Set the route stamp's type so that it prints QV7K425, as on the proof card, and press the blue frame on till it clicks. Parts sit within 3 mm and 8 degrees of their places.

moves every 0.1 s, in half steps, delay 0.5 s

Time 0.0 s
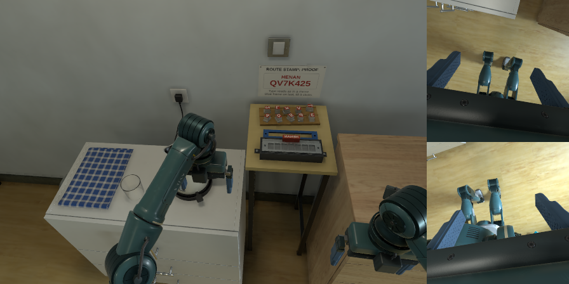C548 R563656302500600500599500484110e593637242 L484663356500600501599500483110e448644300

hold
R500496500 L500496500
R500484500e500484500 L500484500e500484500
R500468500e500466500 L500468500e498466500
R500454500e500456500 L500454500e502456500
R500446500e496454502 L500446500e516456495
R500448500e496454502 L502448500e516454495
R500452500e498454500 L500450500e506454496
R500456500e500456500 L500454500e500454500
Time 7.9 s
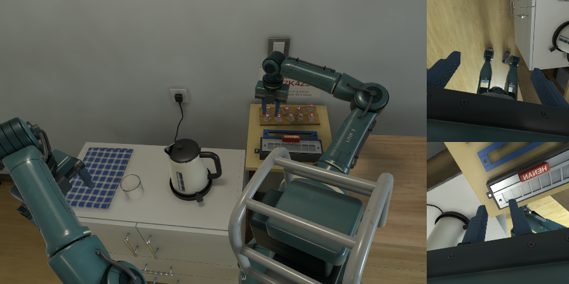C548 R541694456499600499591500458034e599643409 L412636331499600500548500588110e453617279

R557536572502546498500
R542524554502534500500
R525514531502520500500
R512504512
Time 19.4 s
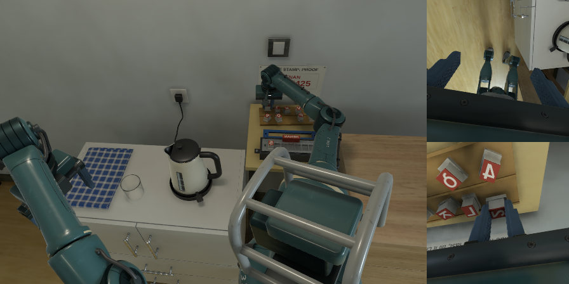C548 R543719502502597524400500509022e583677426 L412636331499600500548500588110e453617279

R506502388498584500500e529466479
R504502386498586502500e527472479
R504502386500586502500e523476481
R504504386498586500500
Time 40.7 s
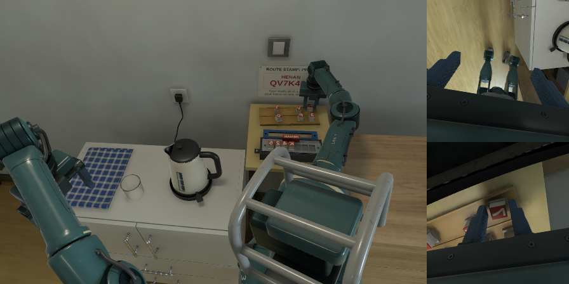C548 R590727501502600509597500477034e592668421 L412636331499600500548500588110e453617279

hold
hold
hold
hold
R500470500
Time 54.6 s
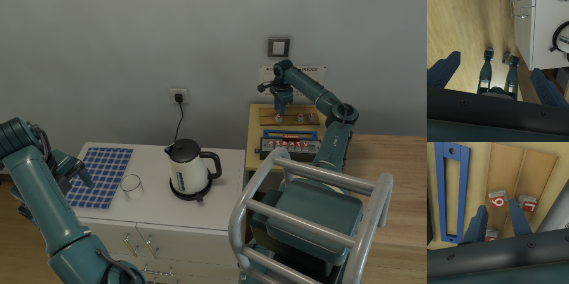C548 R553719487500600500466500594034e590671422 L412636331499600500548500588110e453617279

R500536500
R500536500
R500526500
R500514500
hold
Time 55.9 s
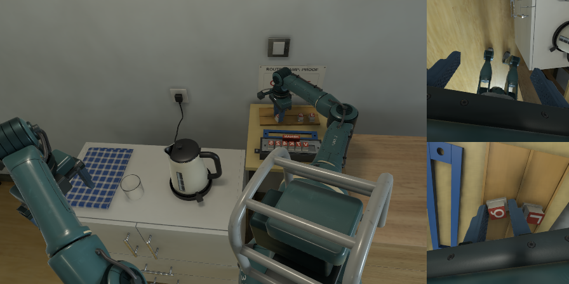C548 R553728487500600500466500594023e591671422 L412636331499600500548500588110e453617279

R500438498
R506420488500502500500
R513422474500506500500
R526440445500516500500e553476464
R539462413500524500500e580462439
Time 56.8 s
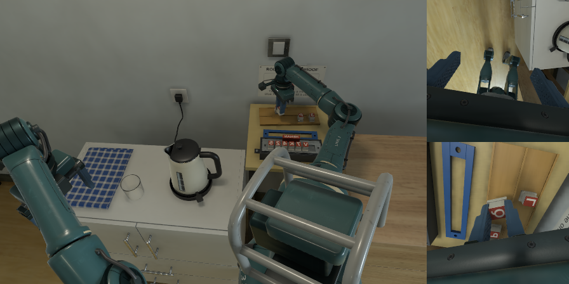C548 R555711483500600501469499595022e596668419 L411636331499600500548500588110e453617279

R553508386498530500500
R548514396498526500500
R533514425498520500500
R520512457498512502500
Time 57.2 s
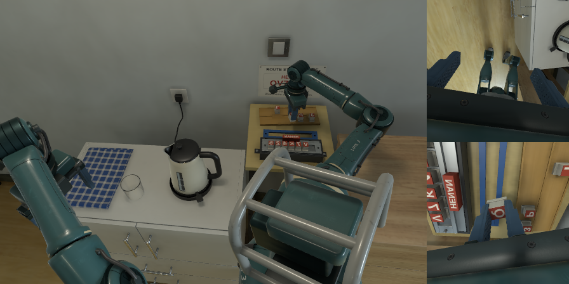C548 R565708461501600501489499599022e614660400 L412636331499600500548500588110e453617279

R507508482
hold
hold
hold
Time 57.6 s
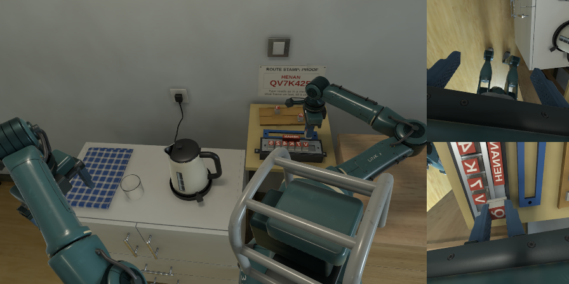C548 R576710439500600501509499600022e625657380 L412636331499600500548500588110e453617279

R502512500
R502524500
R500526500
R500524500
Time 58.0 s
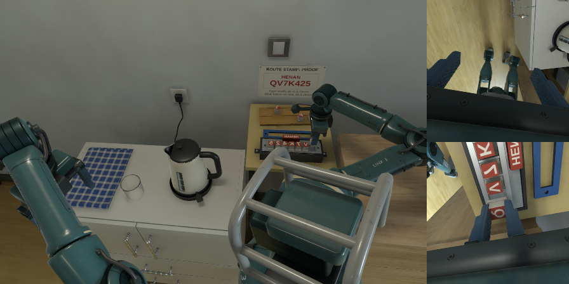C548 R577711435500600500512500599022e625657378 L412636331499600500548500588110e453617279

R500520500
R500516500
R500514500
R500516500
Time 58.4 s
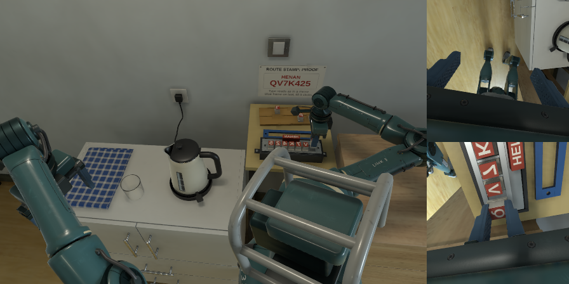C548 R577715435500600500512500599022e626658378 L412636331499600500548500588110e453617279

hold
R500504500
hold
hold
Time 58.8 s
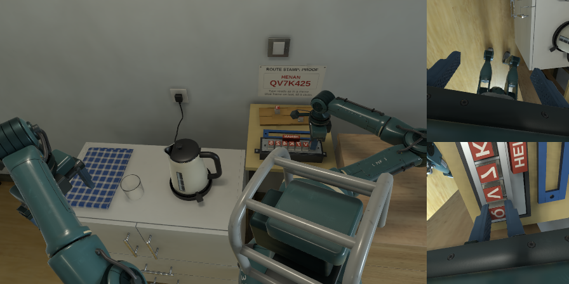C548 R577719435500600500512500599022e626658378 L412636331499600500548500588110e453617279

R500504500500500500510
R500504500500500500507
hold
hold
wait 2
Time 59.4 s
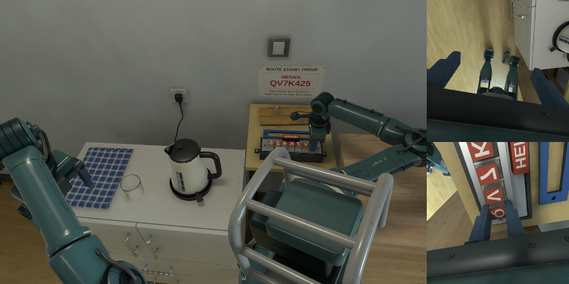C548 R577720435500600500512500599023e626659378 L412636331499600500548500588110e453617279

R500478500
R500458500
R500458504e498496502
R498472510500500500530e498502508
R495486534e489504532
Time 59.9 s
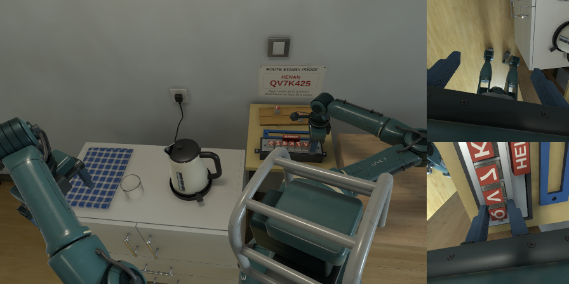C548 R577720435500600500512500599029e626659378 L412636331499600500548500588110e453617279

R494496558
R491500578
R489502588
R489512586
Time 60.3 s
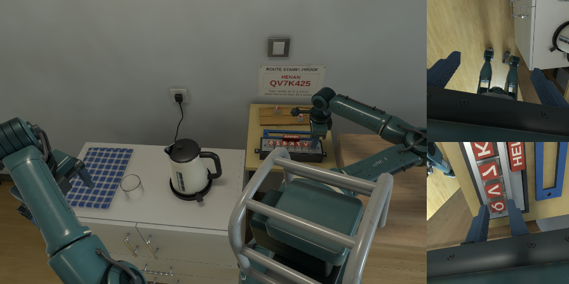C548 R577713436500600500512500599029e625658379 L411636331499600500548500588110e453617279

R491524574
R494536550
R499542524
R500538508
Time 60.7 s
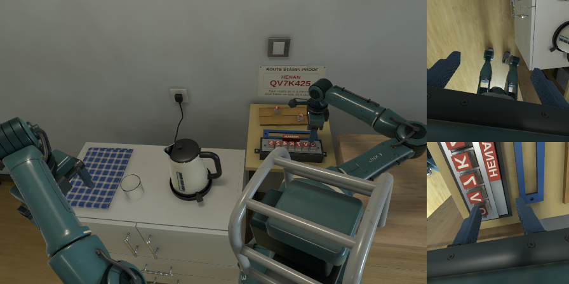C548 R576712449500600500512500599059e620659391 L412636331499600500548500588110e453617279

R500528502
R500516500
hold
hold
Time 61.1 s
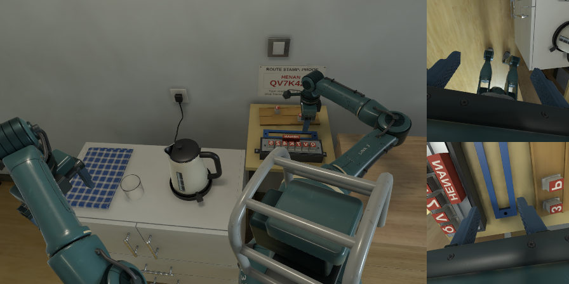C548 R574718462500600500512500599059e615661399 L411636331499600500548500588110e453617279

hold
R500520500
R500540500
R498546500
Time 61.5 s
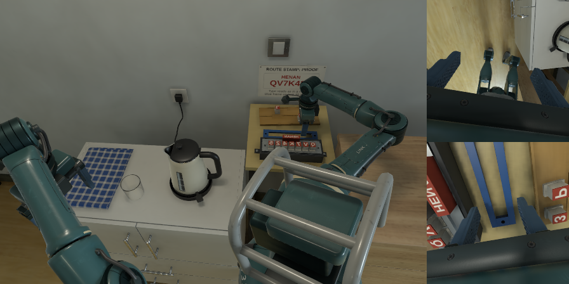C548 R574723462500600500512500599059e615661400 L412636331499600500548500588110e453617279

R500538500
R500524498
R500512500
R500504500500502500500
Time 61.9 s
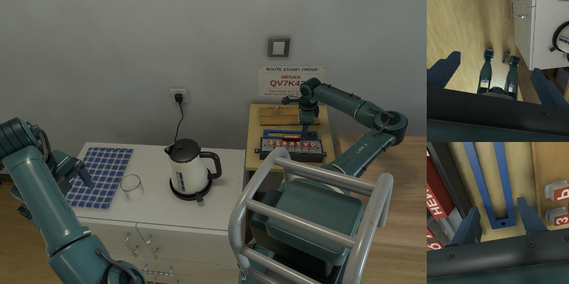C548 R574727462500600500512500599059e615661400 L412636331499600500548500588110e453617279

hold
hold
R500500500500500500460
R500500500500500500460
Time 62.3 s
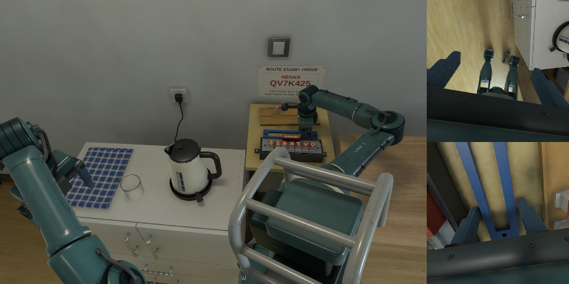C548 R574732462500600500512500599059e614662401 L412636331499600500548500588110e453617279

R500500500500500500460
R500500500500500500490
R500500500500500500490
R500500500500500500490
hold
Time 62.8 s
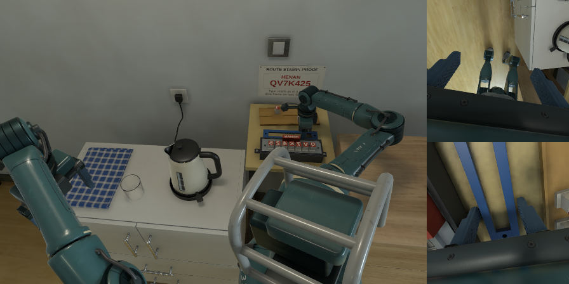C548 R574733462500600500513500599053e614662401 L412636331499600500548500588110e453617279

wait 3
R500470500
R500438500e504500494
R500418500
R498418498
R497436482
R493458464
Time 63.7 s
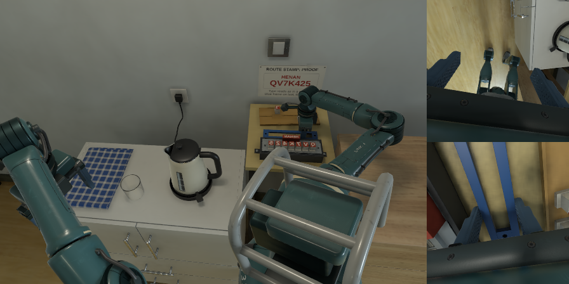C548 R574732462500600500513500599051e614662400 L412636331499600500548500588110e453617279

R490480438
R485494417
R486504409
R485508415e526500451
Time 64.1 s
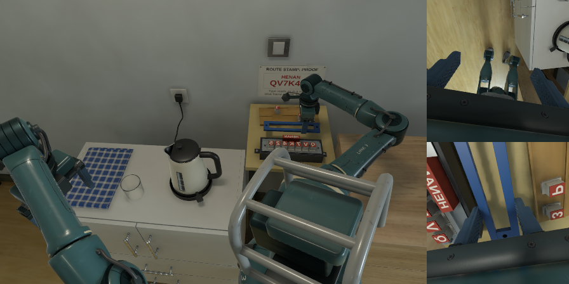C548 R574716462500600500513500599051e616660398 L412636331499600500548500588110e453617279

R490510440
R493510466
R497506486
R498502496
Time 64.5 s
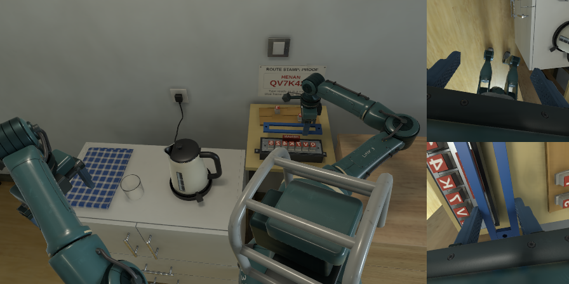C548 R571712448500600501513499599051e621658389 L412636331499600500548500588110e453617279

hold
hold
R500502500
R502504500
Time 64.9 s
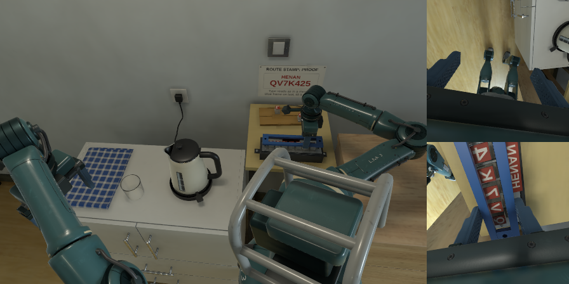C548 R570714437500600500513500599051e623658384 L412636331499600500548500588110e453617279

R502510500
R500518500
R500522500
R500522500
R500518500
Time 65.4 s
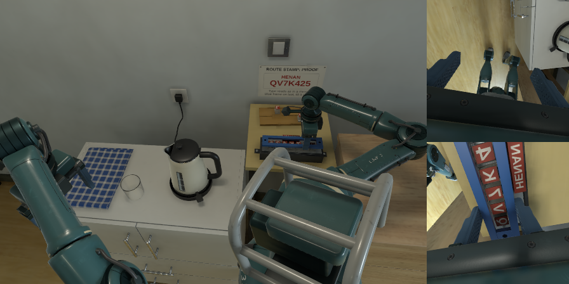C548 R570715436500600500513500599051e623658384 L412636331499600500548500588110e453617279

R500514498
hold
R500502500
hold
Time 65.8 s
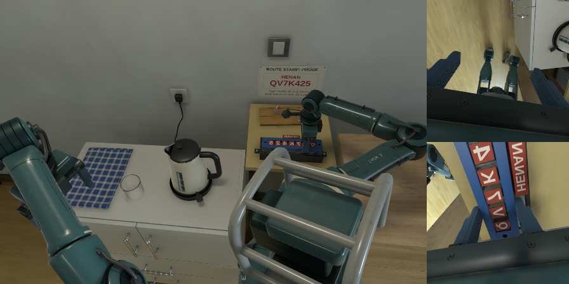C548 R570719437500600500513500599051e623659384 L412636331499600500548500588110e453617279

hold
R500508500
R500514500
R500520500
R500526500
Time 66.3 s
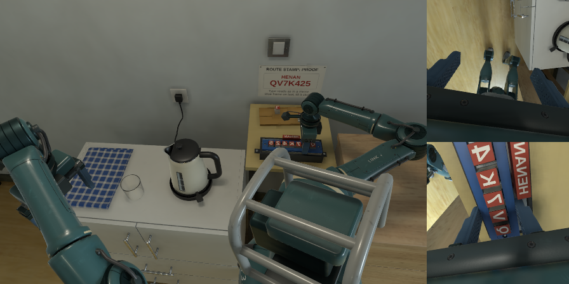C548 R570720436500600500513500599051e623659384 L412636331499600500548500588110e453617279

R500530500
R500532500
hold
hold
R500522500
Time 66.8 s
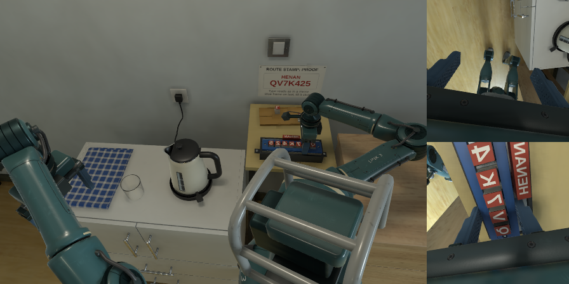C548 R570721436500600500513500599051e623659384 L411636330499600500548500588110e453617279

R500512500
R500504500
R500498500
R500496500
hold
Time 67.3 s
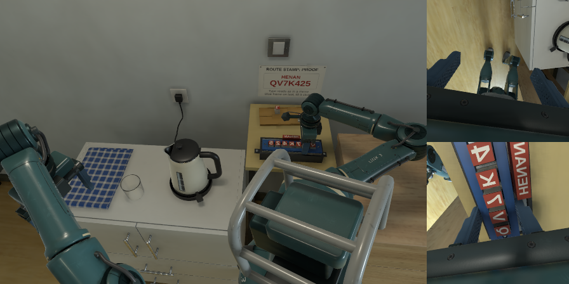C548 R570721436500600501513499599051e623659384 L411636330499600500548500588110e453617279

hold
R500498500500498500515
hold
R500490498
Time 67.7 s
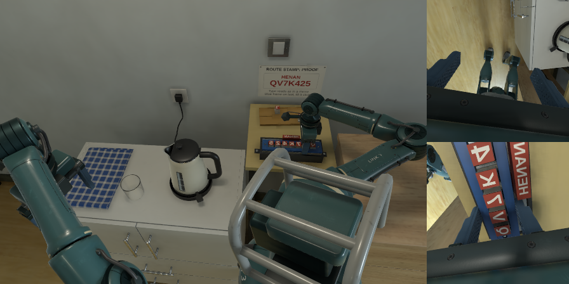C548 R570721436500600501513499599051e623659384 L412636331499600500548500588110e453617279

R500476500e500502500
R500452500
R500430498500500500514
R498414492
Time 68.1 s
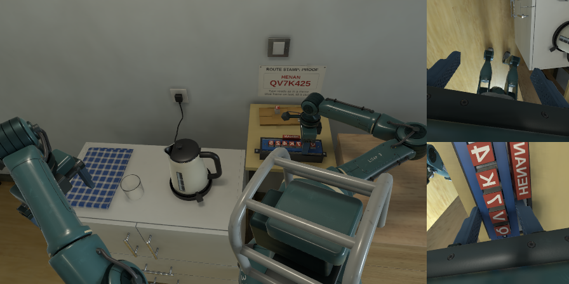C548 R570720437500600500512500599061e623658384 L412636331499600500548500588110e453617279

R497408486
R497414482e498490500
R499430480
R499452484
